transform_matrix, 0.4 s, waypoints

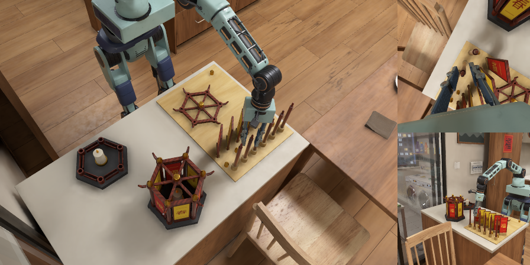R 737 -9 163, 12 -13 -98, -71 -71 1, 34. Base. Camera 1036 -583 1190, -37 37 -85, 66 75 4
matrix: 0.697 -0.706 0.124 0.737 -0.694 -0.708 -0.131 -0.009 0.180 0.005 -0.984 0.163; gripper: 0.034
base: 0.000 0.000 0.000

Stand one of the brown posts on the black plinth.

matrix: 0.697 -0.706 0.126 0.737 -0.694 -0.708 -0.131 -0.009 0.181 0.004 -0.983 0.164; gripper: 0.009
